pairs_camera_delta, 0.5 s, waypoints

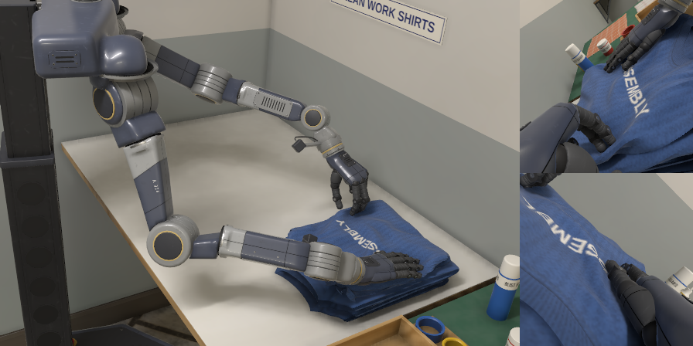R 264 262 1393, 27 74 62, 82 -51 26, 30, tips 56 104 75, 27 143 97, 4 153 102, -18 145 97, -39 123 85. L 219 85 1563, 3 92 40, -73 -25 64, 29, tips 15 -25 124, 24 -68 126, 6 -69 125, -10 -40 66, -21 -39 60. Base. Camera 1692, 7 -88 -47

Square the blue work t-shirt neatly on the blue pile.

R: position x=-1 y=+5 z=+3 rotation rx=-0.7 ry=-0.9 rz=+1.2 grip=-15 thumb thumb_x=+0 thumb_y=+0 thumb_z=+0 index index_x=+0 index_y=-5 index_z=+6 middle middle_x=+0 middle_y=-3 middle_z=+4 ring ring_x=+0 ring_y=+0 ring_z=-1 | L: position x=+0 y=-9 z=-4 rotation rx=+0.7 ry=-0.8 rz=+0.5 grip=-1 thumb thumb_x=+0 thumb_y=+1 thumb_z=+0 index index_x=+0 index_y=+0 index_z=-1 middle middle_x=+0 middle_y=+0 middle_z=+0 ring ring_x=+0 ring_y=+0 ring_z=+0 little little_x=+0 little_y=+0 little_z=+0
